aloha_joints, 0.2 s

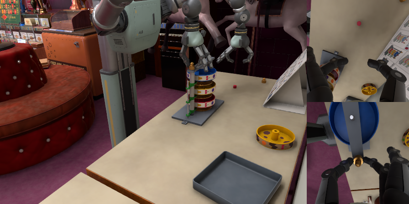R joints 117 35 -101 114 -83 22 172, 471 -137 1061, -1 5 -100, 100 -6 -1, 22, tips 0 -20 144, 23 78 145, 0 20 146, -23 78 145. L joints 119 32 -126 97 -67 22 -8, 564 214 982, 0 0 -100, 94 34 0, 43, tips 0 31 129, 23 -102 129, 0 -30 131, -23 -103 129. Torso joints 729. Base. Camera 942 -1076 1385, -54 73 -43, 82 57 -6
[2.076, 0.551, -2.202, 1.688, -1.168, 0.379, -0.148, 0.34, 0.000, 0.031, 0.129, 0.023, -0.102, 0.129, 0.000, -0.030, 0.131, -0.023, -0.103, 0.129, 2.037, 0.612, -1.757, 1.989, -1.449, 0.392, 3.005, 0.18, 0.000, -0.020, 0.144, 0.023, 0.078, 0.145, 0.000, 0.020, 0.146, -0.023, 0.078, 0.145, 0.729, 0.000, 0.000, 0.000]

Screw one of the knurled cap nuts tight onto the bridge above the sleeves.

[2.077, 0.552, -2.202, 1.690, -1.168, 0.378, -0.148, 0.34, 0.000, 0.031, 0.129, 0.023, -0.102, 0.129, 0.000, -0.030, 0.131, -0.023, -0.103, 0.129, 2.144, 0.588, -1.894, 2.005, -1.331, 0.437, 2.738, 0.25, 0.000, -0.027, 0.144, 0.023, 0.086, 0.141, 0.000, 0.025, 0.146, -0.023, 0.086, 0.141, 0.729, 0.000, 0.000, 0.000]
